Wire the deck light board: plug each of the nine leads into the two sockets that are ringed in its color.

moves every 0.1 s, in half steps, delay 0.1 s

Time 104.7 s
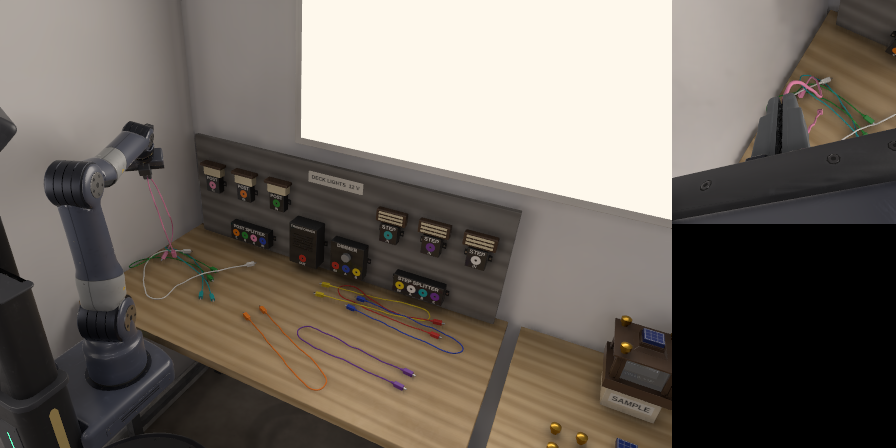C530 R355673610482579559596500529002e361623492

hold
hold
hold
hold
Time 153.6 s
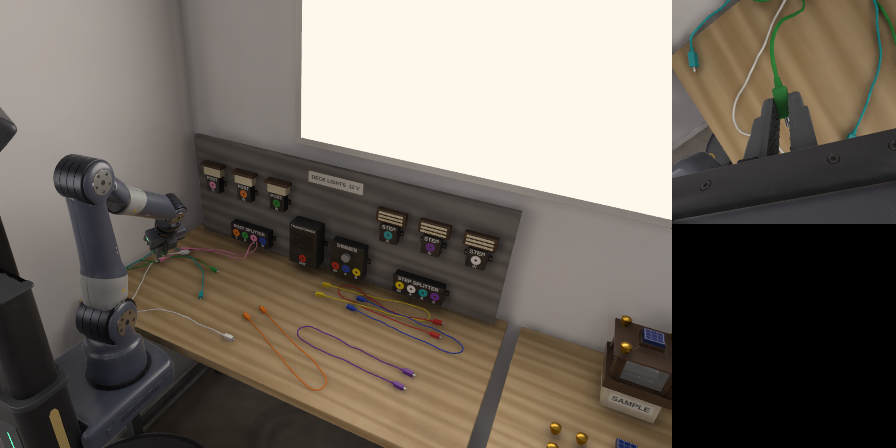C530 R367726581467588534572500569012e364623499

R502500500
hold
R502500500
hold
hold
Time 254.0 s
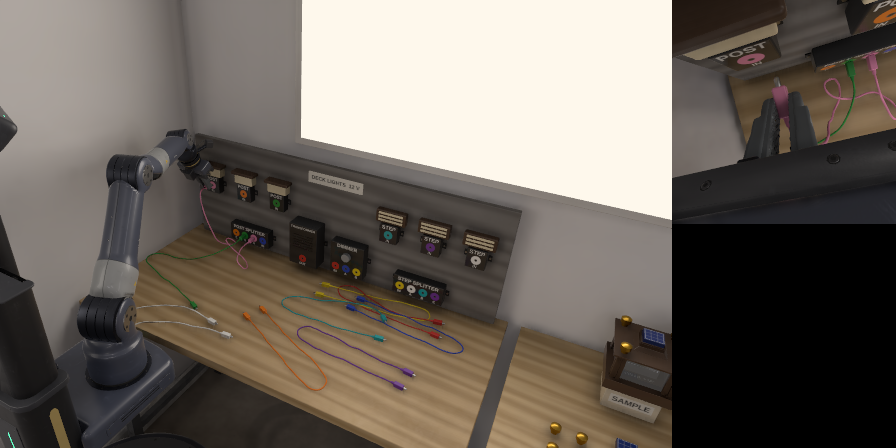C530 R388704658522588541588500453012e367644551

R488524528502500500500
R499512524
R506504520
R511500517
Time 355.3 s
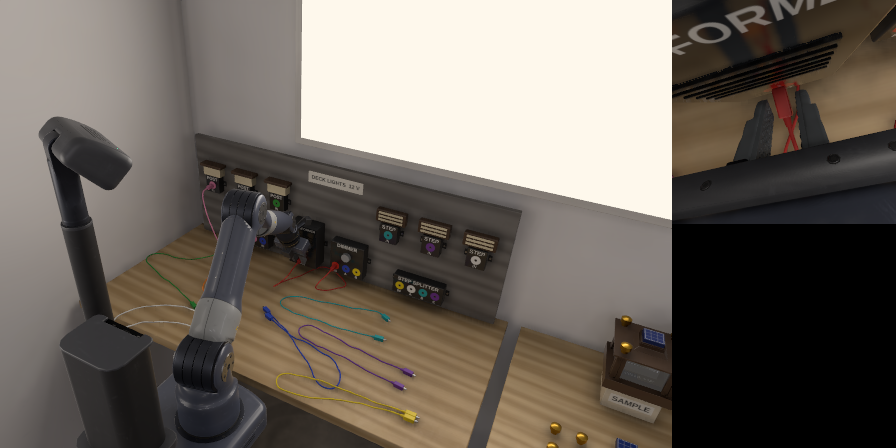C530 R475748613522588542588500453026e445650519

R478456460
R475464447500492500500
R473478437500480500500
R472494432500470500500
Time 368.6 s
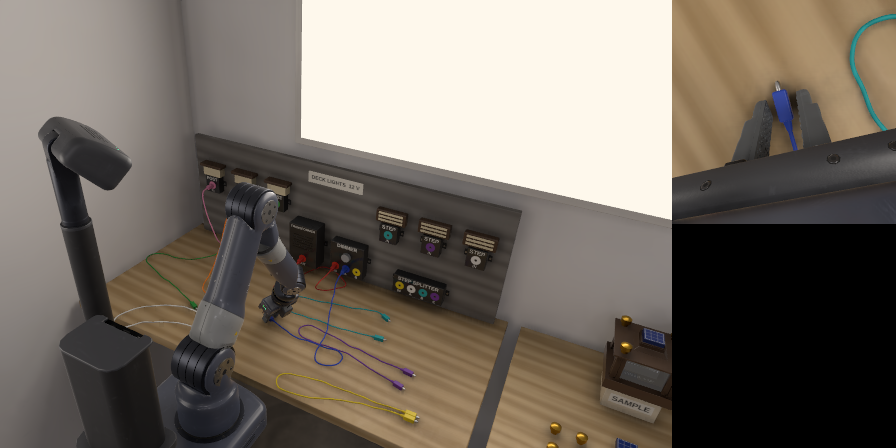C530 R454763553468588534572500569026e453637499

R500504498500500500474
hold
R500504500
hold
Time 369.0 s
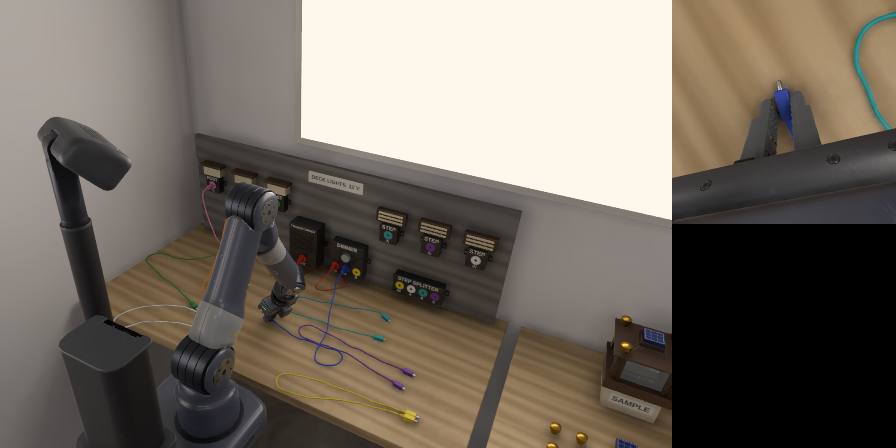C530 R453763552467588534572500569012e453637499

hold
hold
R503500503
R503480505
R498454508500504500500
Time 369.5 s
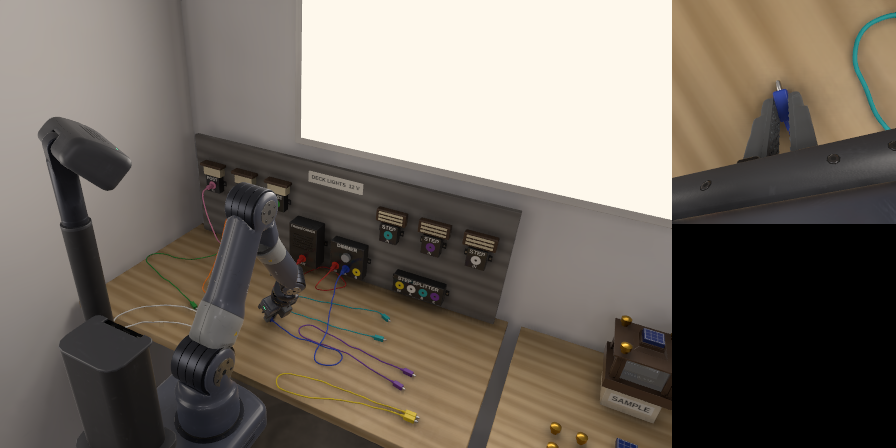C530 R454763553467588534572500569012e453636497

R493434521500512500500
R489426539500520500500
R486434556500528500500
R482444572500536500500
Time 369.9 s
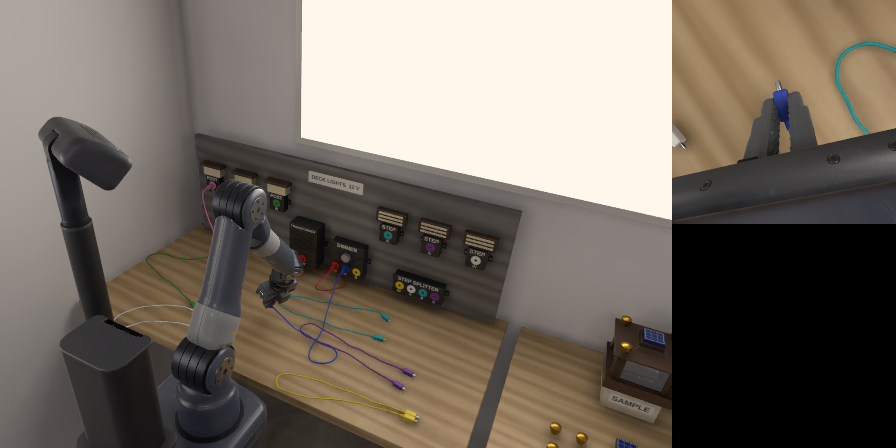C530 R452749559472588537580500561012e445631490

R480458582502540500500
R479470587502544502500
R479484587502546502500
R478492589502548500500
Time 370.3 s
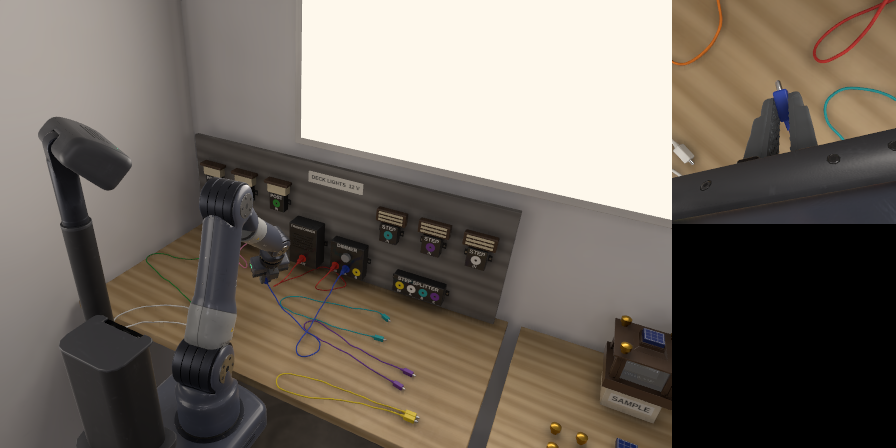C530 R448741577484589544594500533012e439632494

R479498587502548500500
R479498587502548502500
R479498587502548502500
R479498585502548502500
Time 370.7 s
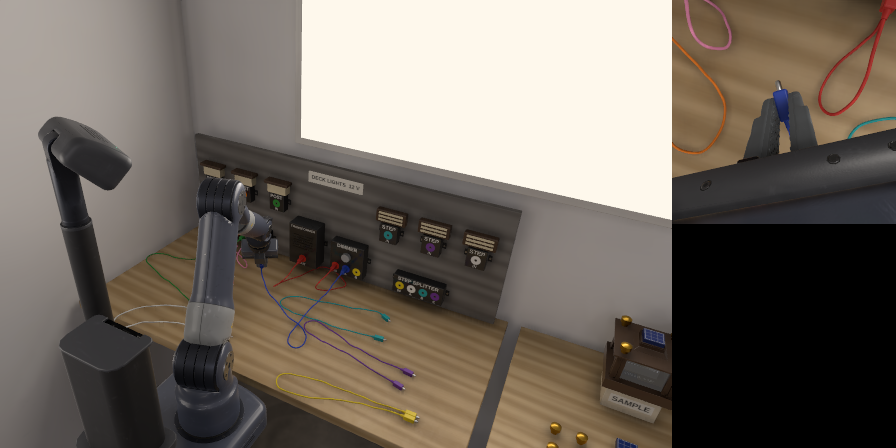C530 R443741597501588547600500498012e434638506

R479500585502548500500
R481500584500546500500
R488500581500540500500
R498500575502532500500
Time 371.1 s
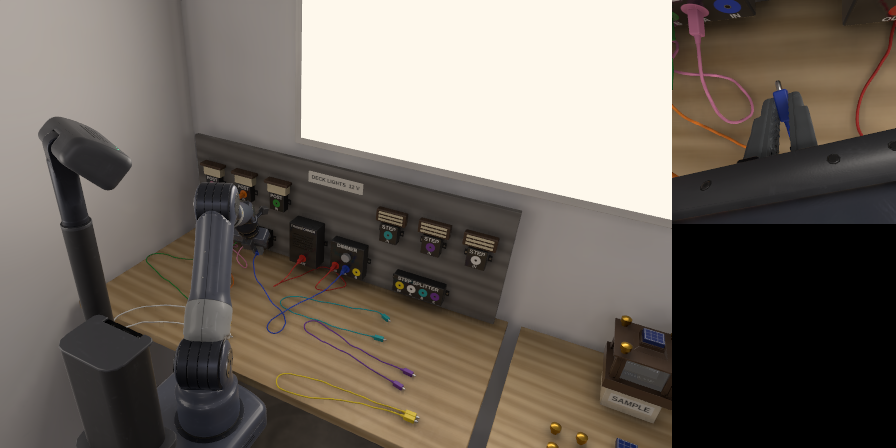C530 R439741616517589543594499465012e429649520

R507500561502520500500
R511498541502508500500
R510498519
hold
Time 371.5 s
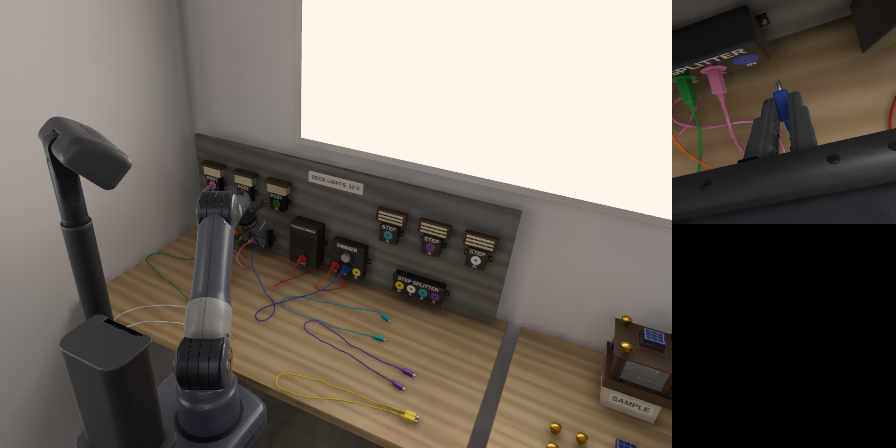C530 R440741629522588541588500453012e428656527

hold
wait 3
R503496497
hold
R501496496
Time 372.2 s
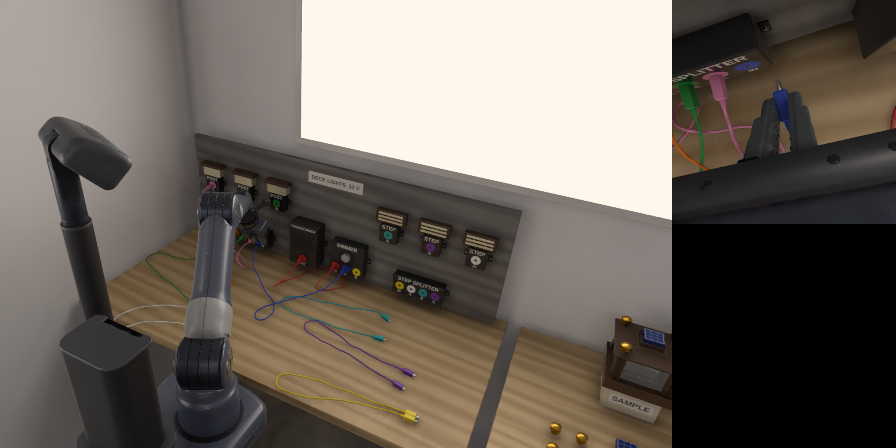C530 R441741629522588542588500453012e428656527

hold
hold
hold
R488512508
R478528518
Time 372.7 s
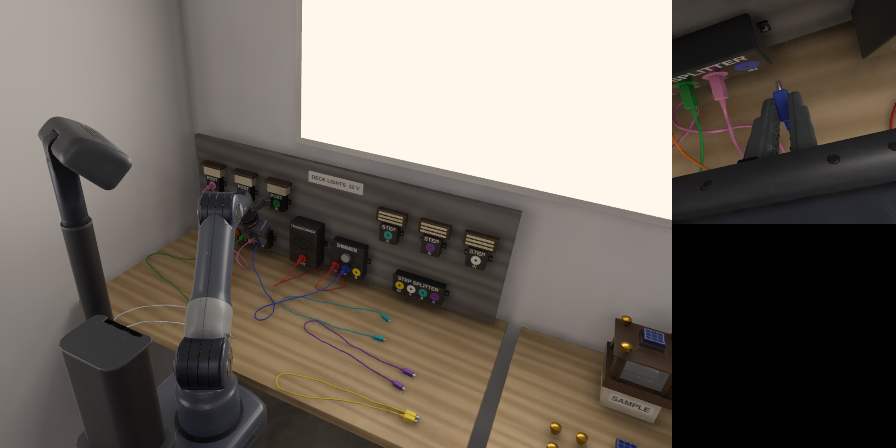C530 R440742629522588542588500453012e428657528

R474536525500502500500
R479530528
R490520525
R499512522
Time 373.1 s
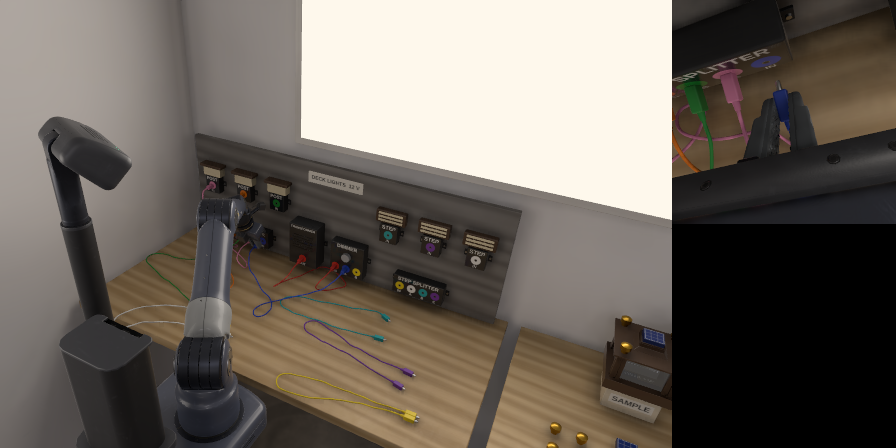C530 R435749635523588541588499452012e426665533

R506504520
R511500517
R511496517
R511496517
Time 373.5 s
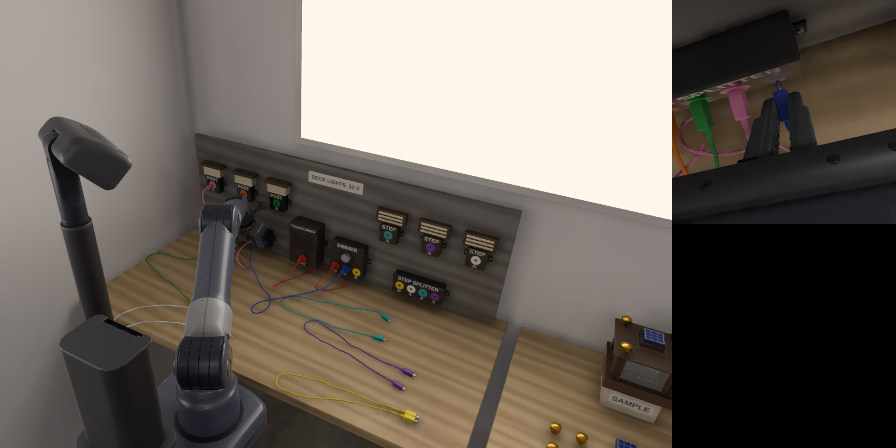C530 R437750640522588541588500453012e426670536

R513498517
R514498521
R512498519
hold
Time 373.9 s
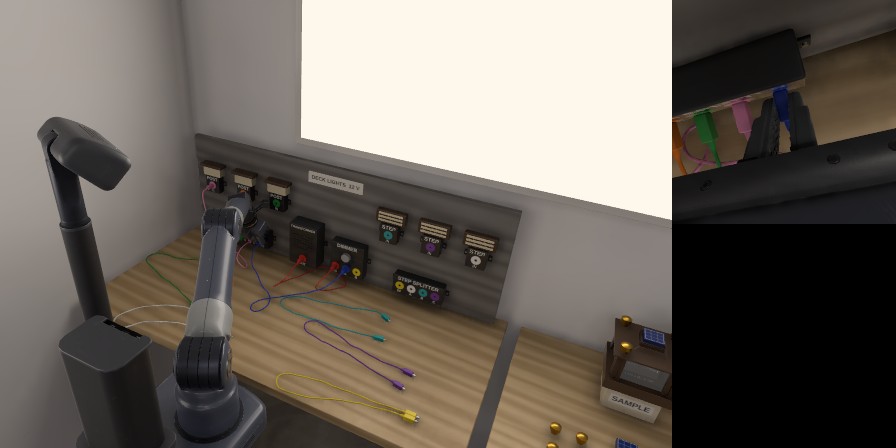C530 R438750642522589540588499452012e427674538

hold
R503496505
R499496496
R497496493
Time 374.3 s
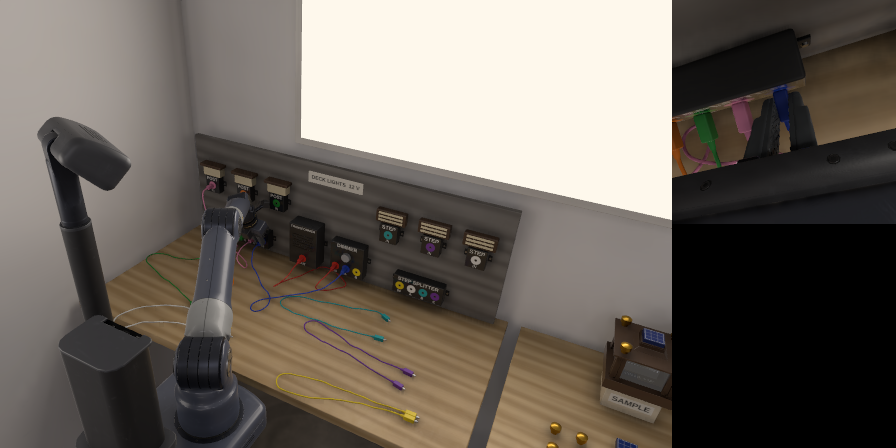C530 R438750642522589541588500452012e427672537

hold
hold
R499496496500500500510
R499496496500500500509
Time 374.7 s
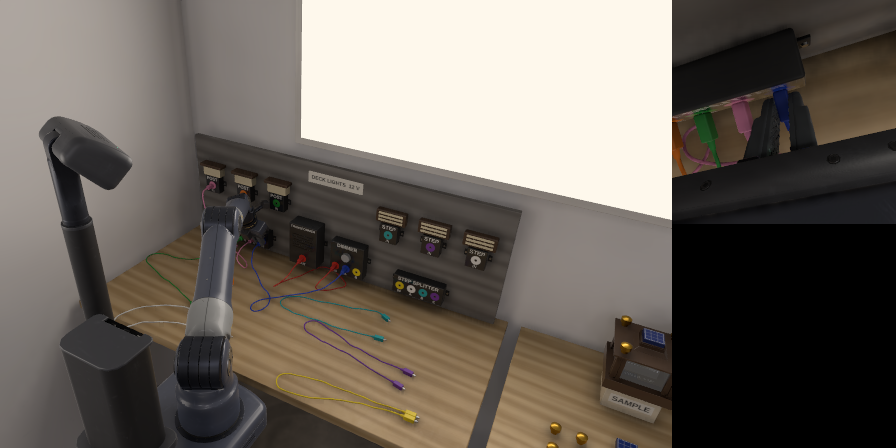C530 R437750642523588541588500452017e427672537

hold
hold
R499494494500500500507
R492472480
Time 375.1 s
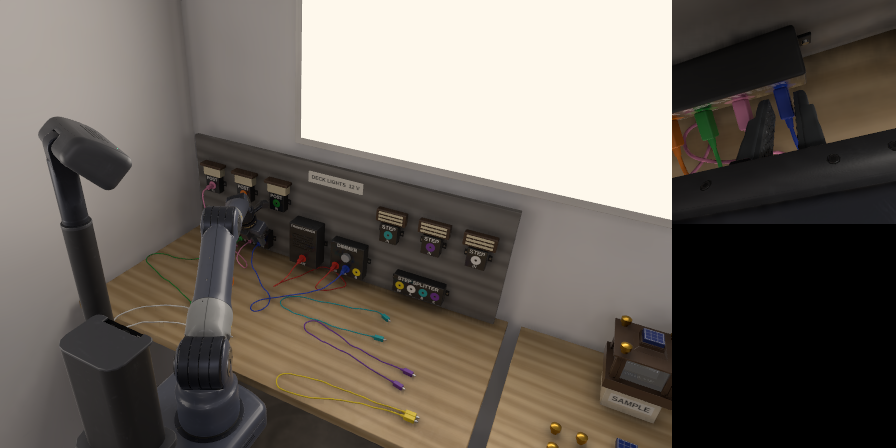C530 R437750641523588541588500452022e426671537

R483444464502500500508
R470426442500508500500
R457418425500522502500
R451414417500544502500
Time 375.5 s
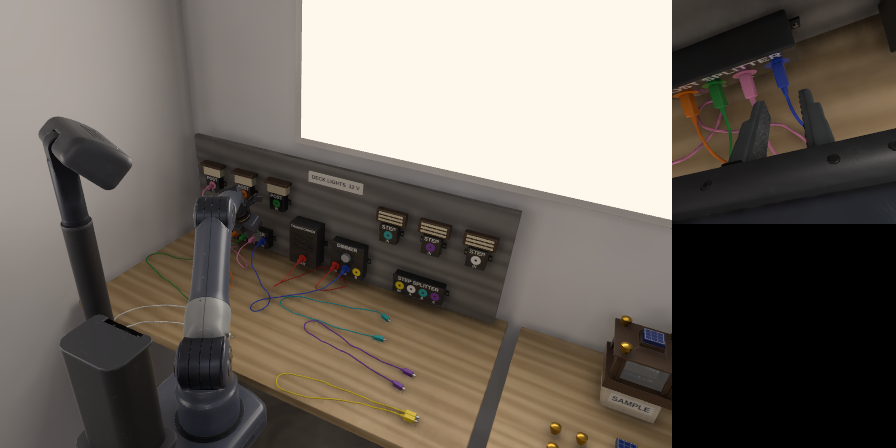C530 R431735630525588540584500446030e423656527

R451420415498562502500
R443444405498580500500
R435470394500592500503
R431488386500596502500
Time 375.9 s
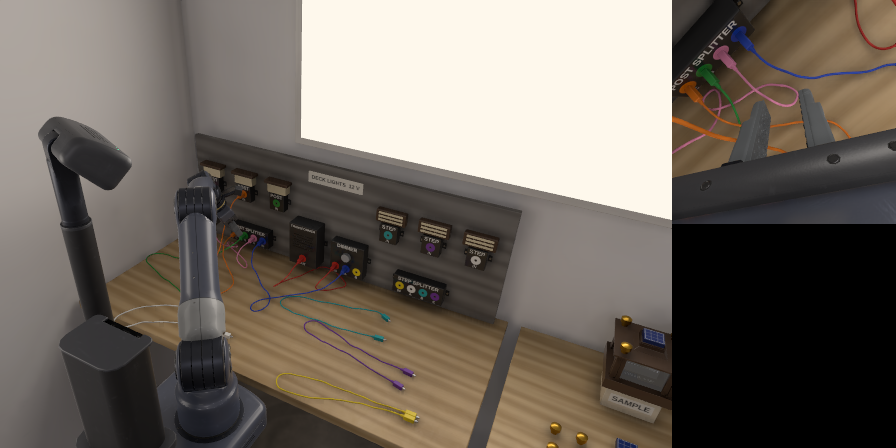C530 R418723610542588520543501410032e413649519

R429498384498598502500
R427506386498596502500
R425518387498596500500
R430546399498586500500
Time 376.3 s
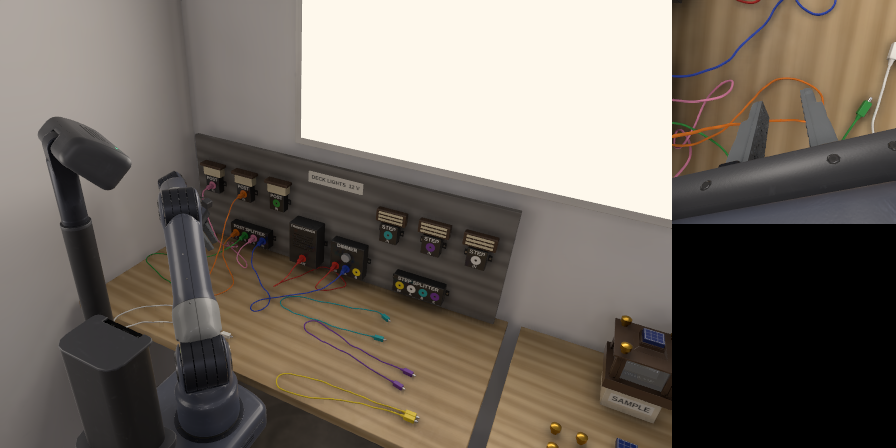C530 R403724585545588488473501404033e406650517

R439576413498574502500
R453598434498556502500
R467604454500540502500
R478588469500528502500
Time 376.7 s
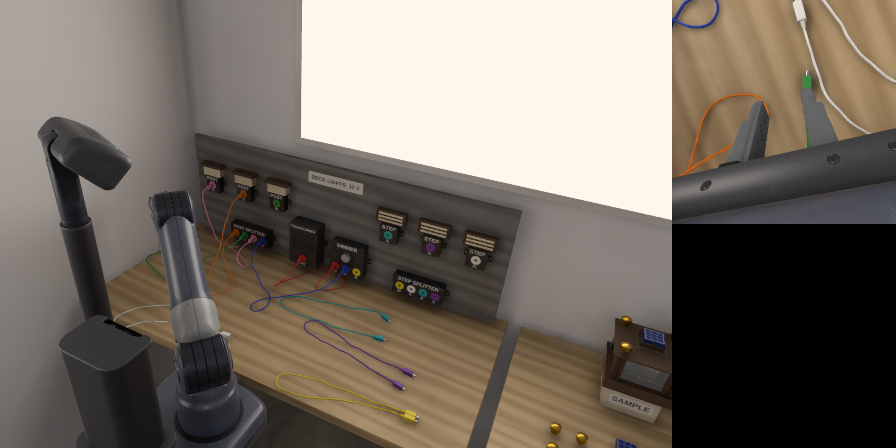C530 R392744571536588470435500424033e402654520

R486560479500518502500
R492530488500508500500
hold
hold
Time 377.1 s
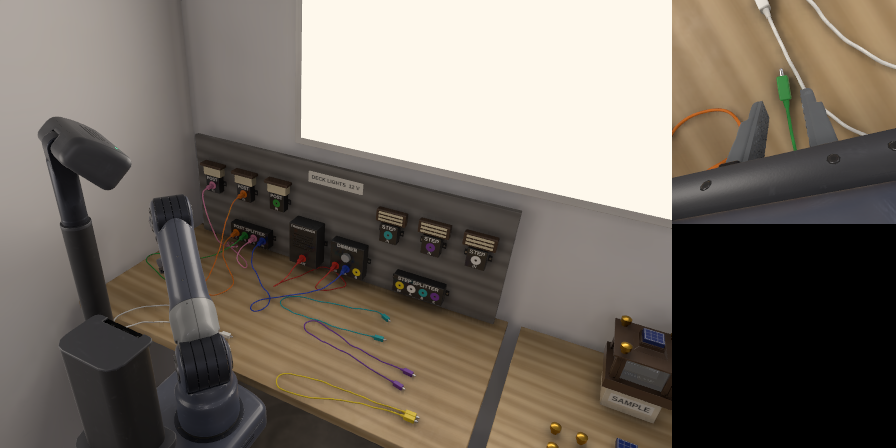C530 R390752568533588466429500430033e400657522

hold
hold
R508510492500506500494
R516524485500512500489
R518534485500512502500
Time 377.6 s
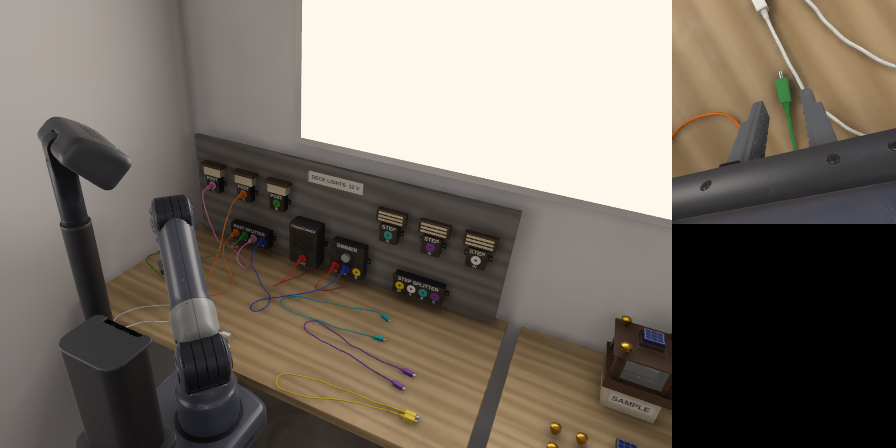C530 R392755567532588465426500433023e401657522

R515536487500510502500
R510530490
R505522495
R501512496
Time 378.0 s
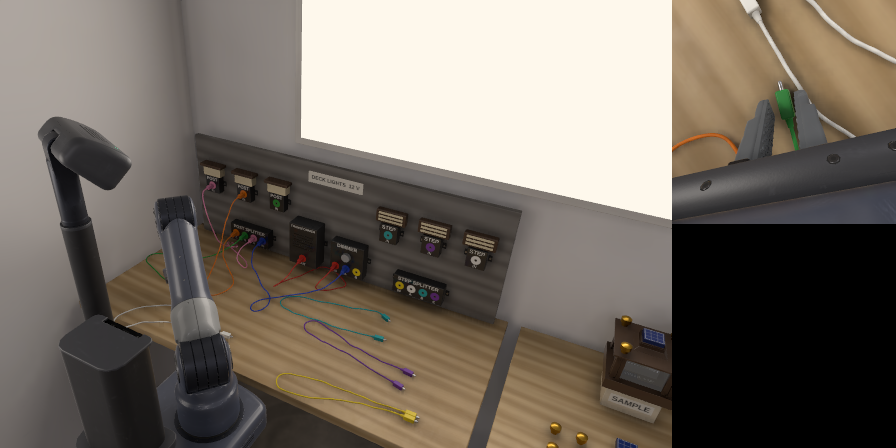C530 R394761565530588463423499436022e402659524

R500504498
hold
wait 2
R500498498502500500478
hold
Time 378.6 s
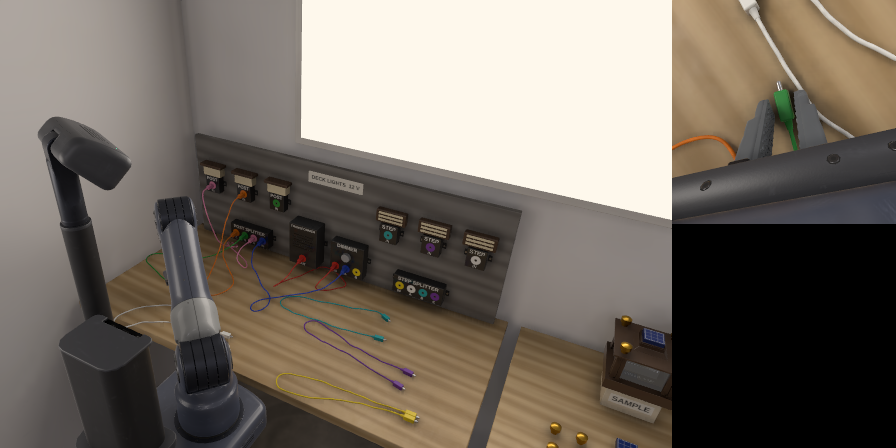C530 R394762565530588464423500436022e402659524

hold
hold
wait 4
R502500500
hold
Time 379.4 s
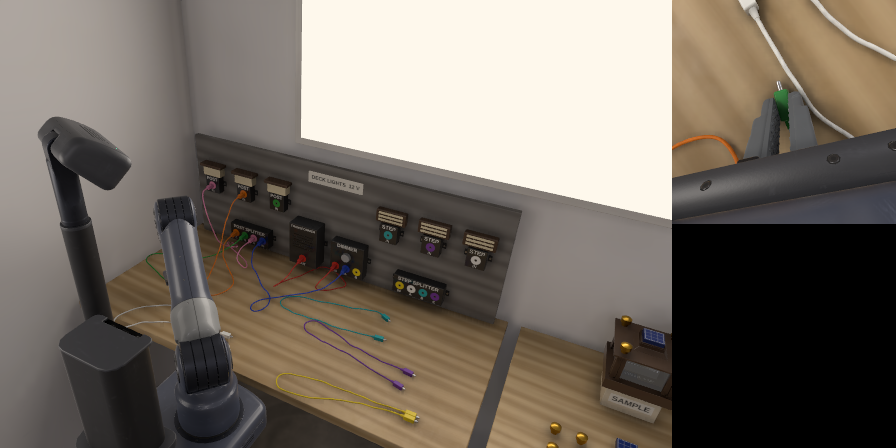C530 R394762565530589464423500436012e402659524

hold
hold
R504470501500498500500
R513438507500490500500
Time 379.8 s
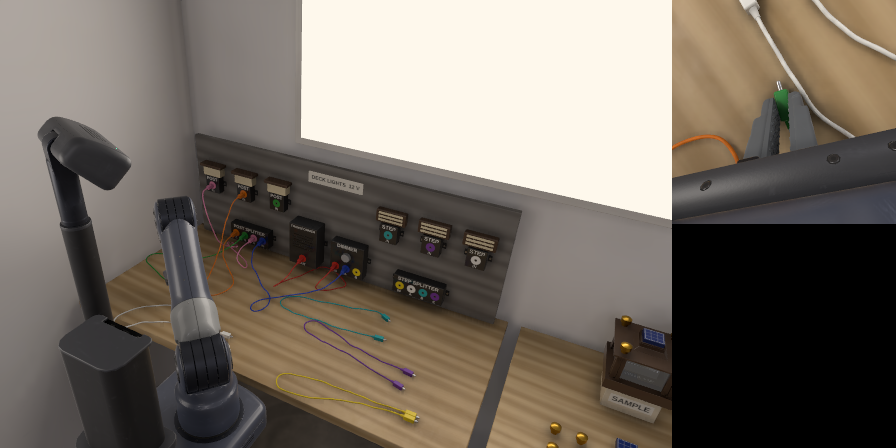C530 R394760565530588464423500436012e402658523

R535418526500470500500
R560414544500448498500
R575418558500434498500
R580422565500426498500
